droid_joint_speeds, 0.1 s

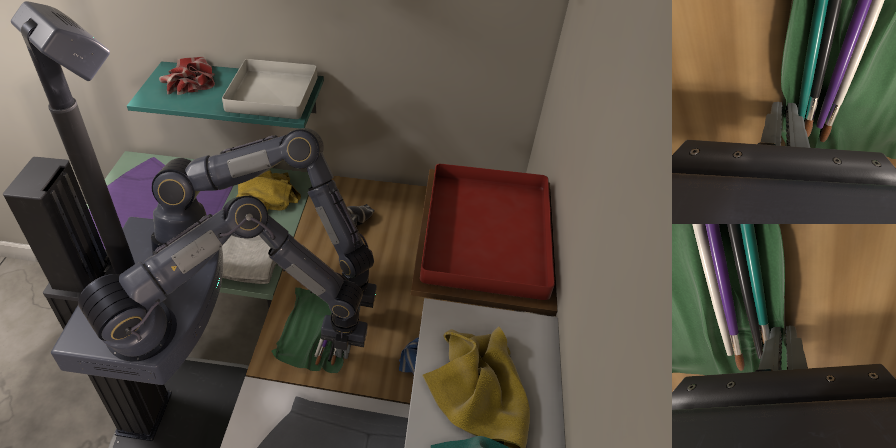R joints -47 93 -55 73 -122 -52 84, 518 -2 763, -4 0 -100, 100 -5 -4, 5. L joints 6 70 14 81 -51 45 -51, 525 126 763, -4 0 -100, -100 5 4, 5. Torso joints 568. Base. Camera 681 -927 2154, -13 70 -70, 99 16 -2

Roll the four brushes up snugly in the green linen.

[0.01, 0.00, 0.00, -0.01, -0.01, -0.02, 0.00, 0.91, 0.01, -0.02, 0.00, 0.06, -0.03, -0.06, -0.01, 0.91, 0.000, 0.000, 0.000, 0.00]
